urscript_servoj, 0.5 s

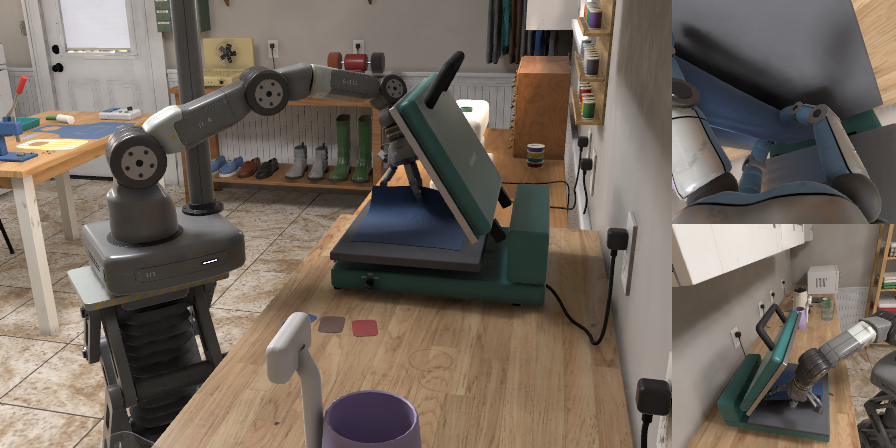R joints -82 61 42 -24 69 42, 181 549 131, 40 10 -91, 60 72 34, 126, tips 0 -98 105, 4 0 119, 0 81 119, -10 0 123. Torso joints 306. Camera 1377 -312 605, -82 45 -34, 49 87 -3
servoj([-1.4378, 1.0679, 0.7302, -0.4194, 1.2063, 0.7275])
rq_move(0)
set_thumb([0.000, -0.098, 0.105])
set_index([0.004, 0.000, 0.119])
set_middle([0.000, 0.081, 0.119])
set_ring([-0.010, 0.000, 0.123])
set_torso([0.306])

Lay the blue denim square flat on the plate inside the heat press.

servoj([-1.4347, 1.0715, 0.7241, -0.4183, 1.2061, 0.7229])
set_thumb([0.000, -0.099, 0.104])
set_index([-0.005, 0.000, 0.113])
set_ring([-0.001, 0.000, 0.118])
